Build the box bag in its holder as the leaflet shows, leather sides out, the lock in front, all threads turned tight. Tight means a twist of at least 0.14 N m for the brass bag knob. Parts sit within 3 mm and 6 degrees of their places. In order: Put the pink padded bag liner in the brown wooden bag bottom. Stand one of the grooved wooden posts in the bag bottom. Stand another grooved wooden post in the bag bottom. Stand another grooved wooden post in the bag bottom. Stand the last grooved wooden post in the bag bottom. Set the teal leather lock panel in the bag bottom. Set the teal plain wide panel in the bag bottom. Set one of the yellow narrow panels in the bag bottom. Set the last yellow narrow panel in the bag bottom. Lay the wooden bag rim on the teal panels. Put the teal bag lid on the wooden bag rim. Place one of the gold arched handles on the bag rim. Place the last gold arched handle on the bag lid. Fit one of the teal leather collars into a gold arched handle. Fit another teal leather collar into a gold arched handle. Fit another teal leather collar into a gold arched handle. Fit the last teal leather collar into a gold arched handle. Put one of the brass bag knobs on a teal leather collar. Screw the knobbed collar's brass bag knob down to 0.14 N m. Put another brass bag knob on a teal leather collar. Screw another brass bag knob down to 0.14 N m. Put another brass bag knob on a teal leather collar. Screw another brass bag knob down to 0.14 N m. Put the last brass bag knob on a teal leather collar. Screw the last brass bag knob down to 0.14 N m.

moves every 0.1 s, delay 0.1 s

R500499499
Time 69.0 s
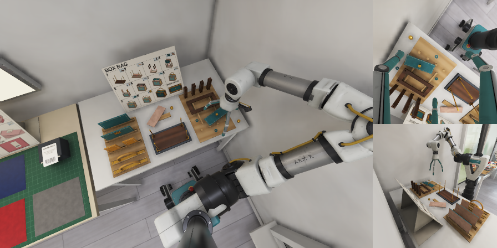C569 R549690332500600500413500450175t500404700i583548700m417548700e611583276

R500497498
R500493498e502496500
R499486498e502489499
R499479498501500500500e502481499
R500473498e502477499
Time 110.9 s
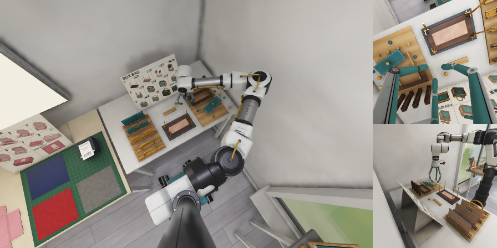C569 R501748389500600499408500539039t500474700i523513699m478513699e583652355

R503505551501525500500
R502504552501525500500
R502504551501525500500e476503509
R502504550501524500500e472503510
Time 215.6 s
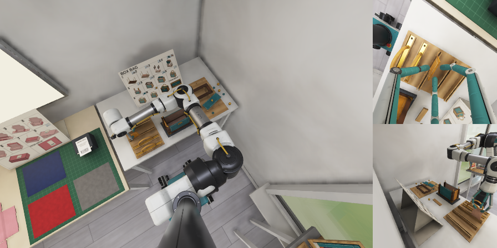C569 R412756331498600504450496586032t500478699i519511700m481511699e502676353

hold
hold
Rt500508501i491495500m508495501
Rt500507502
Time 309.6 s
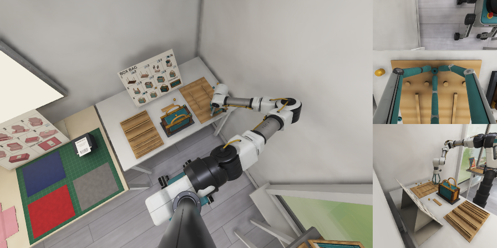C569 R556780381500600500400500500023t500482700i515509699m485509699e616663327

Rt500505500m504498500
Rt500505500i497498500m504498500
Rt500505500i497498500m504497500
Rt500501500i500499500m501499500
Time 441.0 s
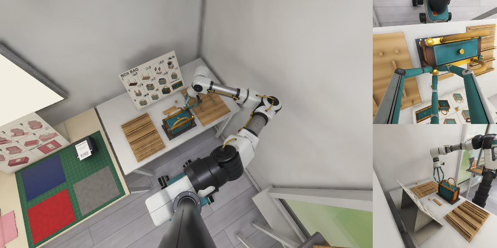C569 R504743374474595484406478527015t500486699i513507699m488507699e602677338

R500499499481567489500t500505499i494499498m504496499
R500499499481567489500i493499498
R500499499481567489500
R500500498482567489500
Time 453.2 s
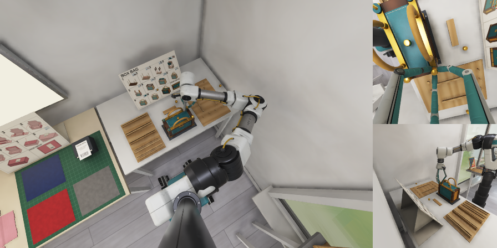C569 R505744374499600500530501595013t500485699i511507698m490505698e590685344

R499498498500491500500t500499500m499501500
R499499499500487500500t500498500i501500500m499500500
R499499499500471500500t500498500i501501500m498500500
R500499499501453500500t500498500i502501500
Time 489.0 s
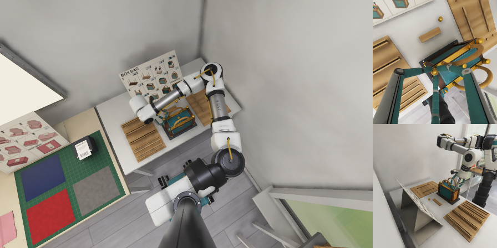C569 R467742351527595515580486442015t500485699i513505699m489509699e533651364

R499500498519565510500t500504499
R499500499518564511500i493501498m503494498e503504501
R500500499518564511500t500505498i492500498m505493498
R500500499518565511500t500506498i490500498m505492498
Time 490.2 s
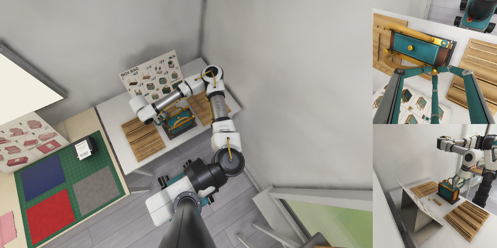C569 R467741351526595515406529483015t500485699i511507698m488507699e534654364

R500499499518564510500
R500500498518564510500
R500500498518565511500e503505500
R501500498519565511500
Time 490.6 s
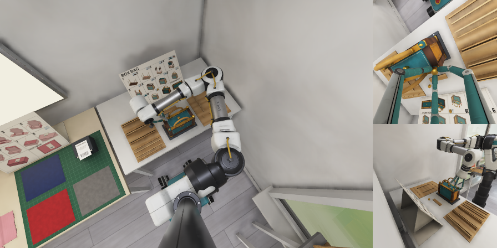C569 R467742351527595515418514556015t500485699i511507699m488507699e534657364

R501499498519565510500
R500499498518565510500
R500499498518565510500e501506500
R500500498518565511500
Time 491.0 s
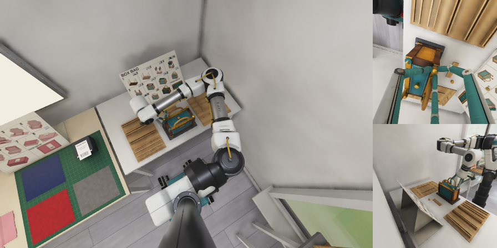C569 R467742351527595515479490597015t500486699i512507699m488507699e535658364

R500500498519564510500
R499500498519564510500e501506500
R499500498515553508500
R499500499510534506500
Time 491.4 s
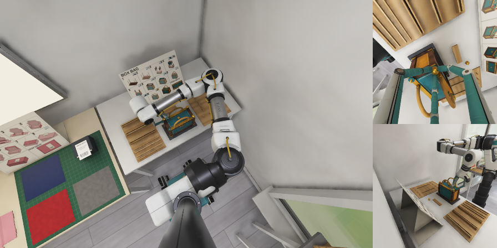C569 R467742351527595516550472582015t500486699i513507699m487505699e535660364

Ri491496497m508495497
hold
hold
Rm508496497
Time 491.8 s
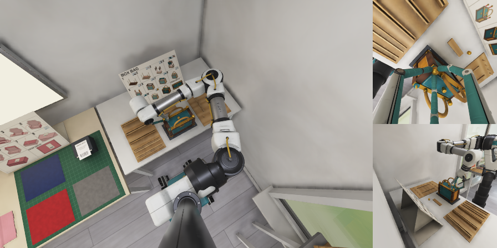C569 R467742351527595516567470568015t500486699i513507699m488505699e535660364

Rt500503499i493497497m506497498
R499499499499497499500t500501499i498499499m502499499
R499499499499494499500t500499500i501500500m499500500
R499499499498491498500t500499500i501501500m499501500
R500499499497487498500t500498500i502501500m499501500
R500499499492472495500t500497500i502501500m498501500
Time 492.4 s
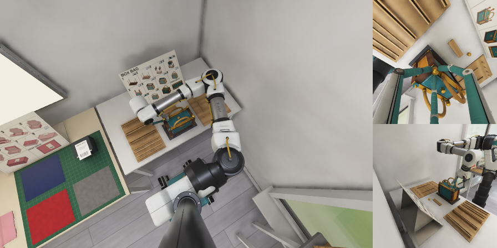C569 R467742351527595516563470572018t500485698i514508700m486506699e535660364

R500499499487454493500i502501500m498502500
R500499499483440490500i502501500e501493501
R499499498482434489500t500499501m499502500
R499499498481433489500t500499501
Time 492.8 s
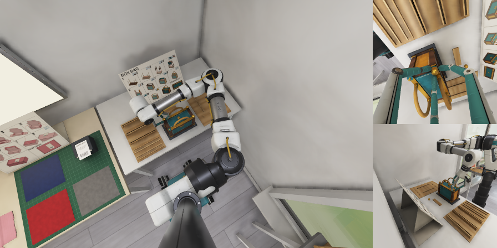C569 R467741351527595516525478594024t500482699i516509700m484508699e535659364

R500498498481433489500e502493500
R500498499481433489500t500499500m500501500
R500498499481432489500
R499500499481432489500
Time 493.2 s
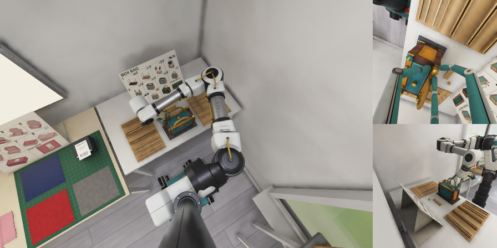C569 R467741351527595516449500586026t500481699i517509700m483509699e535657364

R500500499481432489500e501494500
R500499499481432489500
R500498498481432489500
R499499498481432489500
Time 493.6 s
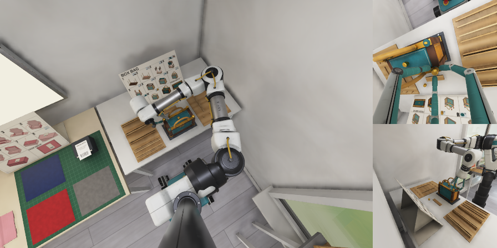C569 R467742351526595515405523523026t500480699i517509700m483510699e534656364

R499499499481433489500
R500499499481433489500e500494500
R500499499481433489500
R500499498481432489500
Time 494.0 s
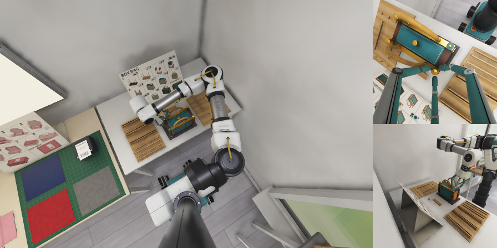C569 R467742351527595515421530446026t500480699i517509700m483510699e534655364

R499499498481432489500
R499499498481432489500
R499499499481432489500e500494500
R500499499481432489500
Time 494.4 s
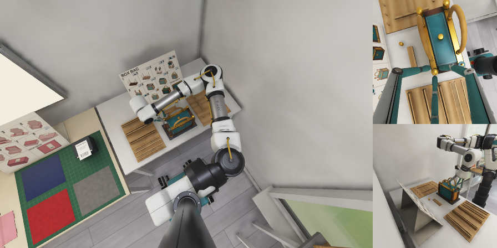C569 R467743351527595515487519403026t500480699i517509700m483510699e533653364

R500499499481432490500
R500499498481432490500
R500499498481433490500
R500498498482433489500
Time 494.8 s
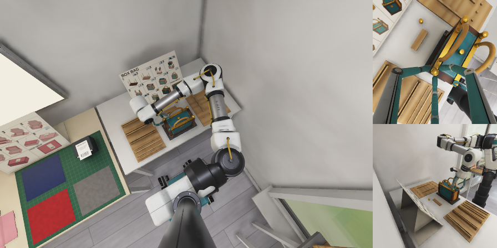C569 R467743351527595515561495421026t500480699i517509700m483510699e533652364

R500499498482432489500e499494500
R499498499482432489500
R499499499482436490500
R499498499487454493500
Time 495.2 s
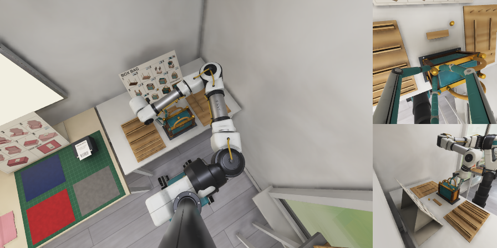C569 R467742351527595516596474489026t500480699i517509700m483510699e532649364

R500499498493475496500
R500499498
hold
hold
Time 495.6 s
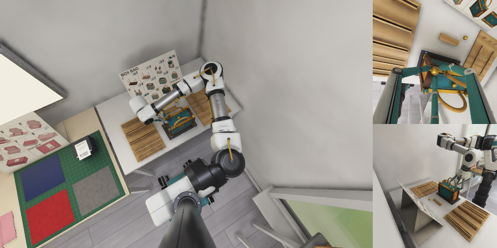C569 R467741351527595516590469531026t500480699i517509700m483510699e532648364

hold
R500499499500500500500t500505500i495498500m504498500
hold
Rt500505500i495498500
Rt500499500i496497500m504498500
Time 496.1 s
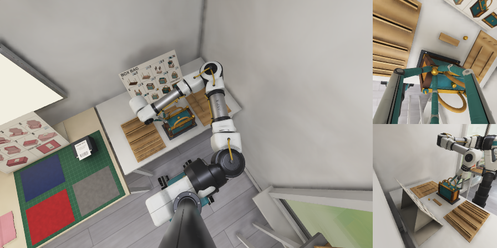C569 R467741351527595516590469531018t500484700i513508700m487508699e532648364

Rt500499500i500499500
Rt500503499i497498498m501499499
Rt500508498i491495496m506496497
Rt500507498i492496497m505497498
Rt500505499m506497498
hold
R500499498503511501500
R499499498509531505500
R499499498514549508500e501502500
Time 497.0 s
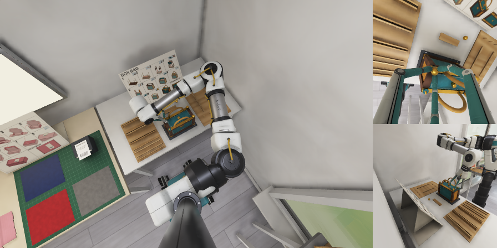C569 R467741351527595516591470529016t500485700i512507699m488507699e533648364

R499499499517560510500
R500499499518563510500
R500499499518564510500i491498497
R500499498518564510500e502503500
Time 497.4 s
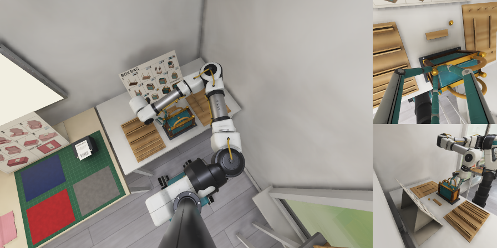C569 R467742351527595515592479467016t500486699i513506700m489508699e532650364

R499499499518565510500m503495499
R499499499519565510500
R499499499519565510500e503503501
R500499499519564510500
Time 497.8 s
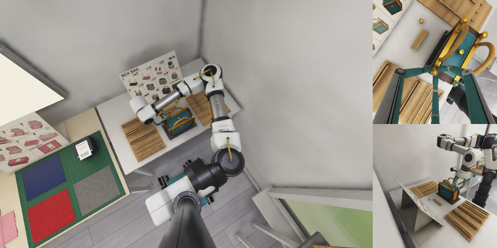C569 R467743352527595515545501411015t500486700i512507699m489508699e533653365

R500499499518564511500t500506498i491497497m504493498
R500498499518564511500i491497498m505492498
R500499499518565511500i492497498m503493498e504503500
R500499499518565510500t500505498i495498499m502494499
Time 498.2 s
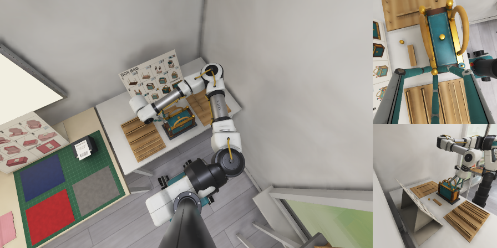C569 R467741351526595515473522406015t500485700i511508699m489508699e534652364

R499499499518565510500i496497499
R500500499518565510500t500506498m505494498
R500500499518565510500t500506498e502505500
R500499499518564510500
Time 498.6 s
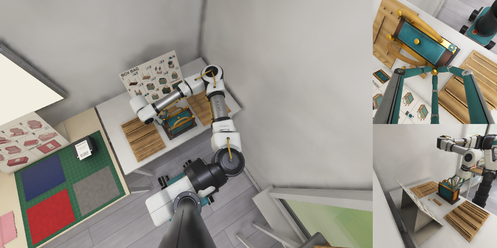C569 R467742351526595515416530456015t500485699i510508699m488507699e534654364

R500499499519564510500i495496498
R500499499519564510500t500507498i494495498m506493498
R500500499518565510500t500506498i495497499m505494498e502505500
R500500499518565510500i494497498
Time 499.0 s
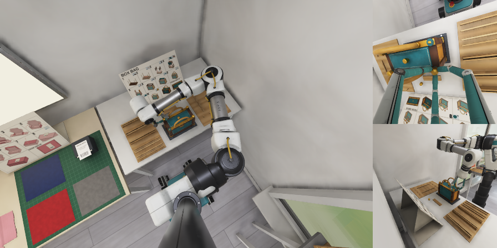C569 R467742351526595515407521530015t500485699i511507699m488508699e534656364

R500499499518565510500i495497499
R500499498519564510500
R500499498519564511500e503506500
R500500498519564511500
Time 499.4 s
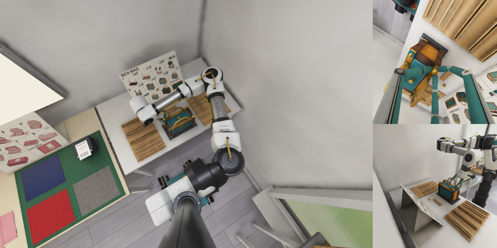C569 R467742352527595515452499588016t500486699i512507700m488508699e534658364

R500500498518565511500
R500500498518565510500e502506500
R500499499518565510500i492497497m507493497
R499499499515553508500i491496497m508492496
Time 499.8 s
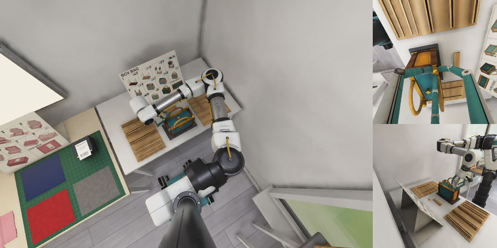C569 R467742351527595515525478594015t500487698i512508700m488508699e535660364

R499499499510533506500t500505499i489496496m509494496
R500499499505515503500t500503499i492498497m506496497
R500499499i492497497m506497498
hold
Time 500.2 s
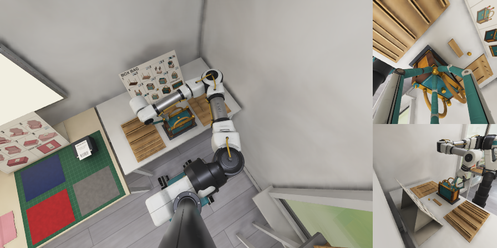C569 R467742351527595515566470569015t500487698i512508700m488506699e535661364

Rt500503500
Ri494498498m505498498
R499499499499497499500t500501500i498499500m502499500
R499499499498494499500t500500499i501500500m499500500
R500499499498491498500t500499500i501501500m499501500
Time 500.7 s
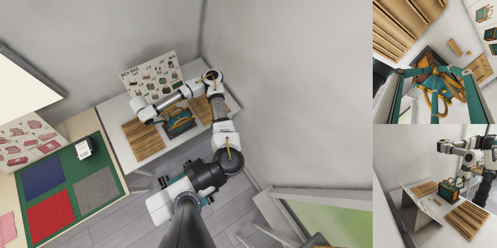C569 R467742351527595516566470569016t500486699i513508700m488507699e535661364

R500500499497487498500t500498500i502501500m499501500
R500499499493471495500t500497500i502501500m498501500
R499499499487454492500e501493501
R499499498483440490500i503502499m498501500
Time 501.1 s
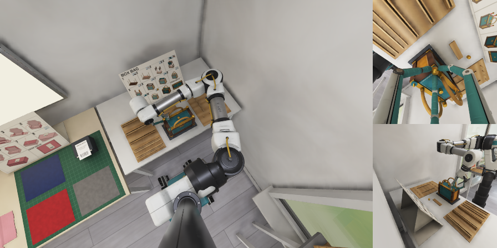C569 R467742351527595516554472579021t500483699i515509701m486508699e535661364

R499499498482435489500t500499500i502501499m499501500
R500499498481433489500t500499501m499501500
R500499499481433489500t500499501e502493501
R500499499481432489500
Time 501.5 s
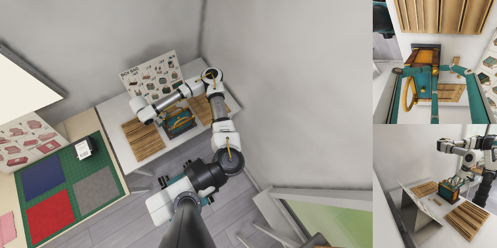C569 R467742351527595516485488598025t500482699i517510700m484509699e534658364

R500499499481432489500t500499500
R500498499481432489500e502493500
R500499498481433489500
R499499498481433489500
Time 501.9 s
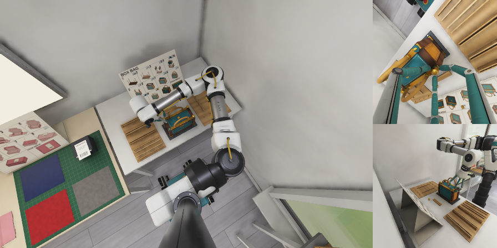C569 R467741351526595516420512559026t500480699i517510700m483509699e535655364

R499499498481433489500
R499499499481432489500e500494500
R500499499481432489500
R500499499481432489500
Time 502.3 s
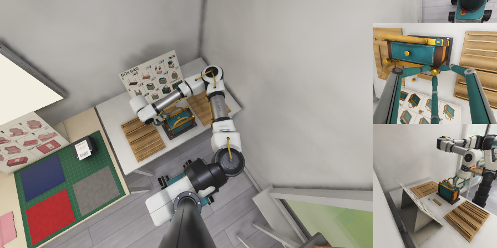C569 R467742351526595515406529483026t500480699i517510700m483509699e534654364

R500499499481432489500
R500499499481432489500e500495500
R499499498481432489500
R499499498482433489500
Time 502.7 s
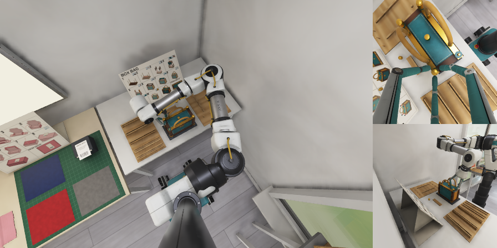C569 R467742351527595515451526417026t500480699i517510700m483509699e534653364

R499498498482433489500
R500499499482433489500e500495500
R500499499481432489500
R500499499481432489500
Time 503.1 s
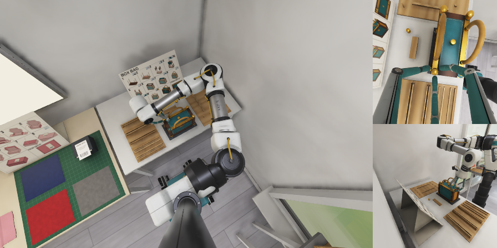C569 R467741351527595515526508404026t500480699i517510700m483509699e533651364

R499498498481432489500
R500499498481432489500e501495500
R500499498481432489500
R500499499481433489500
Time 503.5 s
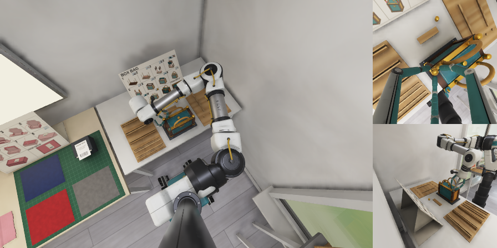C569 R467741351527595515586483451026t500480699i517510700m483509699e532649364

R499499499482436490500
R499499499487454493500
R500499498493475496500
R500499498
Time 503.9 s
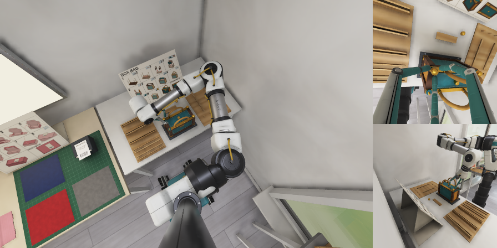C569 R467741351527595516592470523026t500480699i517510700m483509699e532648364

hold
hold
hold
Rt500505500i496497500m504498500
hold
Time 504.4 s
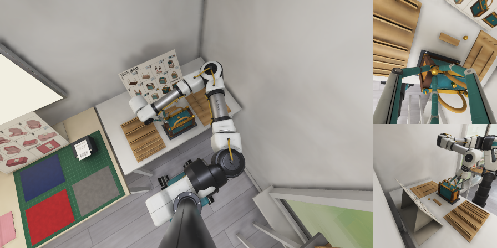C569 R467741351527595516590469531026t500480699i517510700m483509699e532648364

R499498499t500505500i495497500m504498500
Rt500500499i495497500m504498500
Rt500503499i495497498m504498499
Rt500506498i493496497m507496497
hold
Rt500504499i495497498m505497498
